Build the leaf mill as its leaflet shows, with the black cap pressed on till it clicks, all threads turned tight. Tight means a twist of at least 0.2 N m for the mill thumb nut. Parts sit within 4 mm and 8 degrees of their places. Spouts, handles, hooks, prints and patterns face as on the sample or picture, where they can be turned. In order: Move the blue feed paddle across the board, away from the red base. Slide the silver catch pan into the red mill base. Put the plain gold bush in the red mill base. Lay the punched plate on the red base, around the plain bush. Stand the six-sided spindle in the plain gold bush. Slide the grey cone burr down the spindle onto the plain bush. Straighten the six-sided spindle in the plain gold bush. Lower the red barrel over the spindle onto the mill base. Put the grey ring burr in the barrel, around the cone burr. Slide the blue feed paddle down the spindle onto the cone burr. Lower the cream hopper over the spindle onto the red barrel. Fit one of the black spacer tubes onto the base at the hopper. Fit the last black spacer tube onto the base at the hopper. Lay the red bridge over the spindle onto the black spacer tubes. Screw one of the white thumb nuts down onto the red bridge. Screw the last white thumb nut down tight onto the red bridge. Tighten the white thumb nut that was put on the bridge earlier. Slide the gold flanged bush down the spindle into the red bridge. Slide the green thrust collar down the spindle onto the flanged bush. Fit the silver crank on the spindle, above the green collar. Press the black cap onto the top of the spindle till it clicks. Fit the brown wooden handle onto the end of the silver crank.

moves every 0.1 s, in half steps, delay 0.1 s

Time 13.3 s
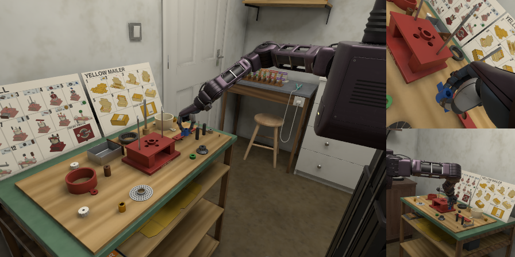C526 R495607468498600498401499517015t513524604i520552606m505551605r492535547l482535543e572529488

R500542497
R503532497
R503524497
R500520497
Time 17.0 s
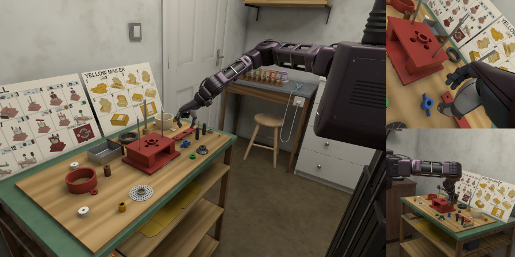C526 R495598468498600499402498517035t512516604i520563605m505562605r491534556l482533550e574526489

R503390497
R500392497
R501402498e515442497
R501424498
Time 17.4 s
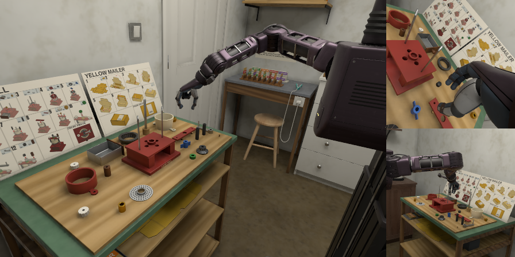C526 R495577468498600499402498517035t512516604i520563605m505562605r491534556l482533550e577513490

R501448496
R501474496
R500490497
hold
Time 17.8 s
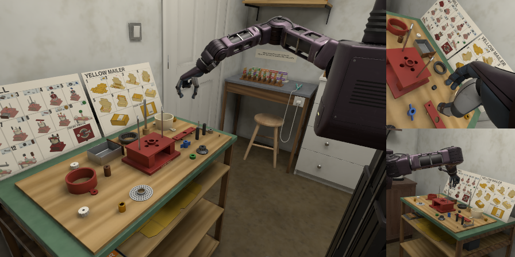C526 R495568468498600499402498517035t512516604i520563605m505562605r491534556l482533550e579506489

hold
hold
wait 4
B503501502
B512505509
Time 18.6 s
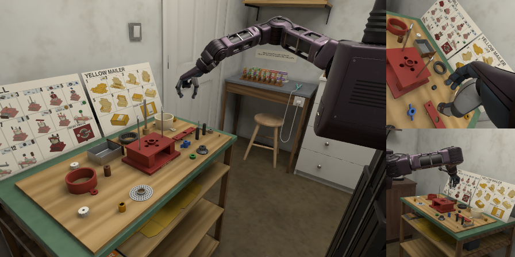C526 R495568468498600499401498517035t512516604i520563605m505562605r491534556l482533550e579506489

B524511518
B536517527
R487506497 B546522535
B553525540
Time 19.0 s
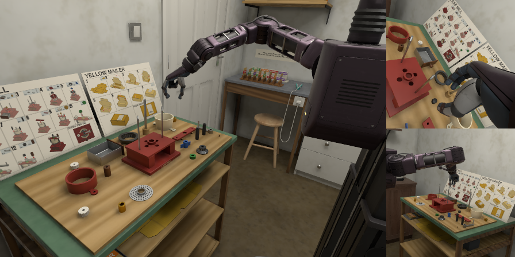C526 R478568461498600499401498511035t512516604i520563605m505562605r491534556l482533550e564506488

B556526542
B555526541
B551525539
B545522535
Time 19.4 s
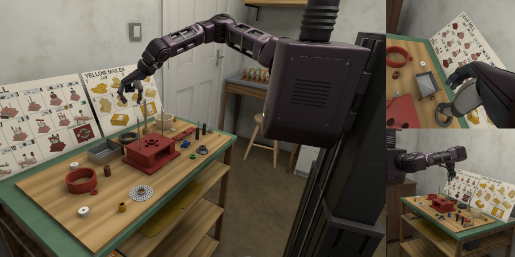C526 R441568444498600498400498499035t512516604i520563605m505562605r491534556l482533550e525506481

B537517528
B525511519
B512506509
hold
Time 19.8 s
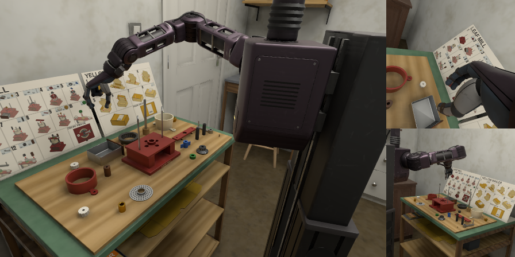C526 R421568431499600499400499491035t512516604i520563605m505562605r491534556l482533550e499506474

hold
hold
hold
hold
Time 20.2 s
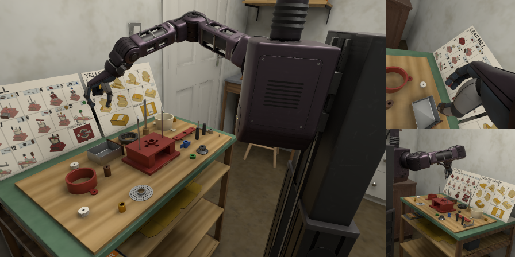C526 R422568432498600498400498491035t512516604i520563605m505562605r491534556l482533550e498506474

hold
hold
hold
hold
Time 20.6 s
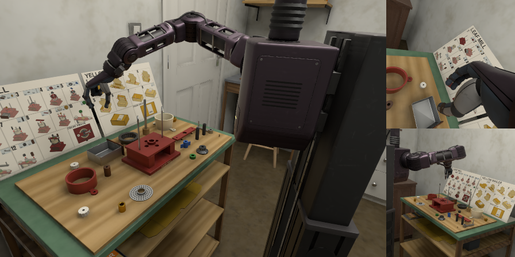C526 R422568431498600498400498491035t512516604i520563605m505562605r491534556l482533550e498506473

hold
R502504507500492500500t500492500i500508500m500509500
R506512518500482500500t500490500i500510500m500511500
R506526529500472500500
R507540535500466500500
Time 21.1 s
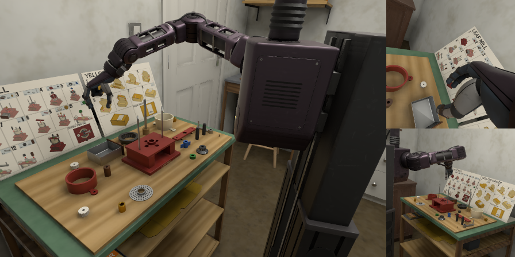C526 R422569433498600498401498486047t512510605i520569606m505569605r491534556l482533550e499507475

R507548538502462501500
R507552538503460500500
R507554538503458500500
R507554535500458500500
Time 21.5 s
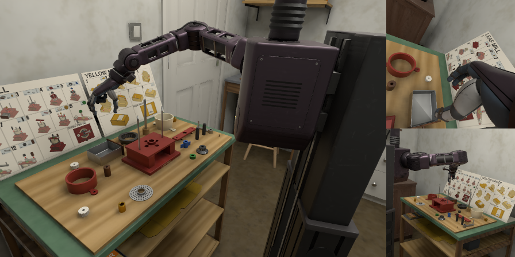C526 R423578441499600499408499462055t512506604i520573605m505573605r491534556l482533550e502515479

R507554535502458501500
R507554532502458501500
R507556532503458500500
R506556529503458500500
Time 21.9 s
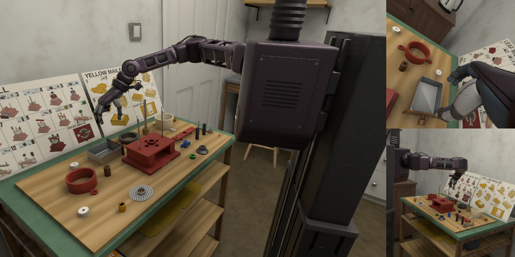C526 R424589448500600499422499437055t512506604i520573605m505573605r491534556l482533550e503527481

R505556528502460501500
R505552522502464501500
R504544514502476501500
R503536505502486501500
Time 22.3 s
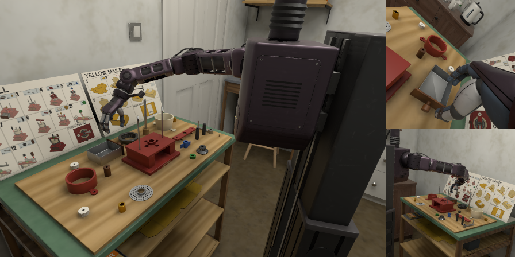C526 R425601454500600499442499419055t512506604i520573605m505573605r491534556l482533550e500538477

R503520500
hold
hold
R501500498
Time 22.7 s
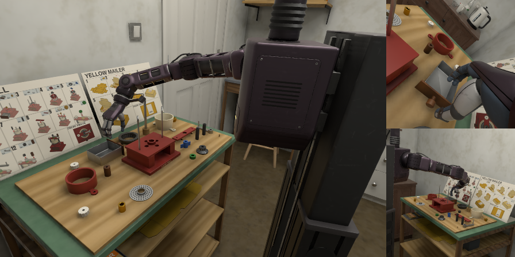C526 R425606455500600499447499415055t512506604i520573605m505573605r491534556l482533550e498542475

hold
hold
R503516497t500506500i500495500m500495500
R503536497e494514489
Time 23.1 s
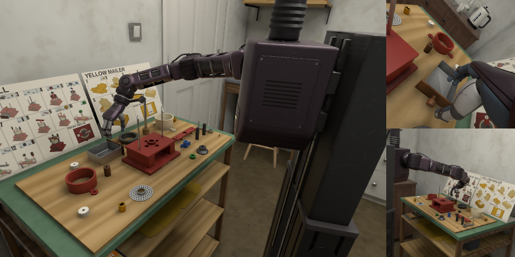C526 R425606455500600500447499415054t512506604i520573605m505573605r491534556l482533550e498542475

R503550497i500495500m500495500
R501550498t500504500i500495500m500495500
R503546497500502500500t500504500i500495500m500495500
R503536497t500504500i500495500m500495500
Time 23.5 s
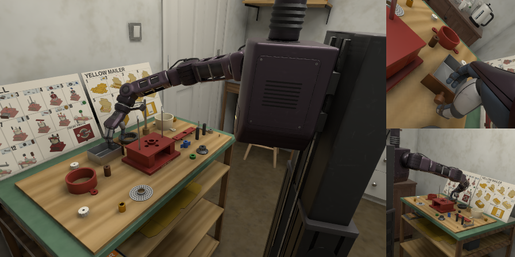C526 R425616455500600499447499415041t513512604i520566605m505566605r491534556l482533550e496546472

R501518498t500504500i500495500m500495500
R501506498t500504500i500495500m500495500
Rt500504500i500495500m500495500
Rt500504500i500494500m500495500
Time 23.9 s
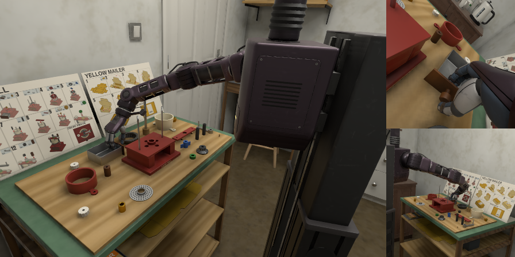C526 R425619455500600499446499416031t513517605i520560606m505560605r491534556l482533550e496549470

Rt500504500i500494500m500495500
Rt500501500i500499500m501500500
Rt501509498i499496499m500497499r500500499
Rt501517495i499493497m500494497r500500497l501500498
Rt502522493i498489496m499491496
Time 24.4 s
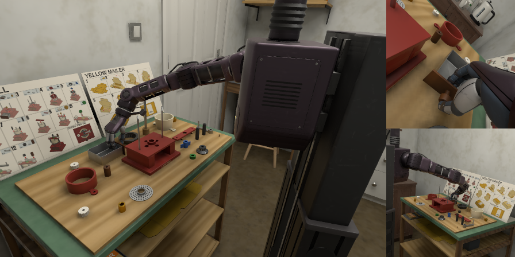C526 R425619455500600499446499416025t513519605i520557606m505557605r491534555l482533550e496549470

Rt502520494
Rt502520494i499488497m499490497r500500498l501500498
Rr500500498
Rr500500498l500500498
hold
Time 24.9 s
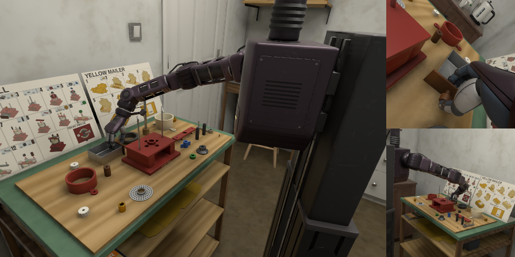C526 R425619455500600499446499416024t513520604i520556605m505556605r491534552l483533546e496549470

Rt502521494i498489497r500500498l500500498
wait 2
R501472498r500501498l500501499
R501446498
R501414498
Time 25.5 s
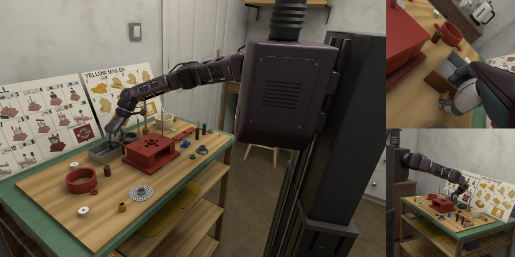C526 R425618455500600499446499416024t513520604i520556606m505557605r492534549l482533544e496548471

R503394497e514436533
R501380498e514428530
R503378497
R503380497
